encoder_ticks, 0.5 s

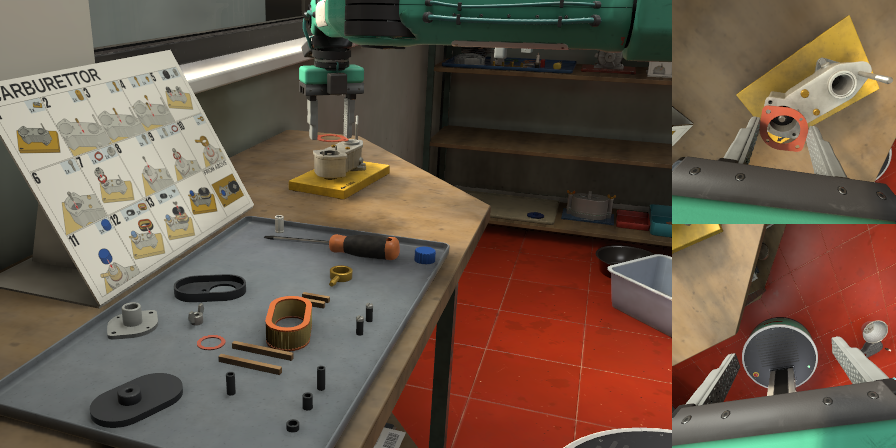R joints 101 37 -86 115 -77 96 -101, 487 -119 258, 0 0 -100, 0 -100 0, 110. L joints 90 22 -96 68 92 -84 10, 726 136 110, 0 1 -100, -58 -81 -1, 56. Torso joints 578. Base. Camera -62 1171 404, 56 -75 -34, -80 -60 1
3201,2469,1074,3359,1171,3143,903,110,3073,2303,955,2821,3092,1089,2163,56,578,0,0,2048

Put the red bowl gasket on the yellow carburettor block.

3201,2469,1074,3359,1171,3143,903,110,3063,2304,955,2820,3085,1101,2160,54,578,0,0,2048
